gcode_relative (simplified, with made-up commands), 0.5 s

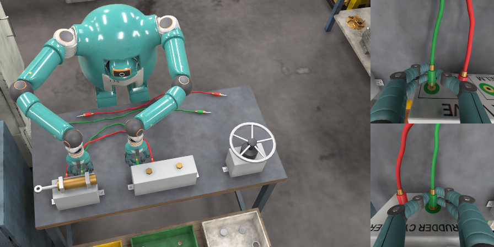R 591 -254 68, 12 -1 -99, -2 100 -2, 9, tips 0 -13 144, 12 12 146, -12 15 147. L 584 -15 67, 10 1 -100, 2 100 1, 9, tips 0 13 145, 12 -12 146, -12 -14 146. Base. Camera 1458 -121 1681, -53 18 -83, 24 97 6

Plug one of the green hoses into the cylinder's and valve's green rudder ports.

T1 G91 G1 X0.4 Y-0.5 Z0.3 A0.0 B0.0 C0.0 S0.0
T2 G91 G1 X12.6 Y0.2 Z-0.1 A0.0 B0.0 C0.0 S0.0
T2 M100 (thumb) 0.0 -1.0 -1.0
T2 M100 (index) 0.0 1.0 -0.5
T2 M100 (middle) 0.0 0.6 -1.0
